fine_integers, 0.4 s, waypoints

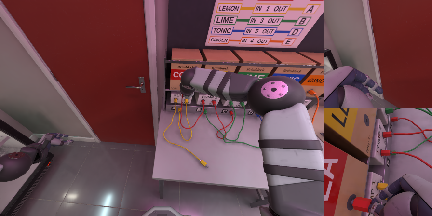R 691 -121 245, 88 32 -36, -7 -65 -75, 0, tips 12 40 102, 12 53 107, 6 37 56, -8 34 51. L 399 411 189, 53 -37 -76, -57 -82 0, 16, tips 13 -19 104, 13 -60 105, 6 -36 63, -8 -34 55. Base. Head 0 45. Camera 128 2 649, 71 0 -71, 0 -100 0
69056,-12143,24484,-20502,6250,-11791,0,1213,3995,10209,1247,5311,10692,575,3659,5575,-818,3421,5079,39892,41099,18946,26464,-8323,9716,1607,1263,-1929,10441,1281,-5981,10511,565,-3611,6263,-815,-3380,5530,0,0,0,13,7851

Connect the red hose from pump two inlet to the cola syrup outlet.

70966,-11851,25173,-20387,6186,-11881,0,2108,7739,7098,2563,97,6496,577,3710,5315,-817,3524,4781,39962,41084,18909,26470,-8324,9688,1606,1250,-1939,10442,1286,-5932,10513,562,-3680,6204,-818,-3388,5565,11,-2,1,13,7851
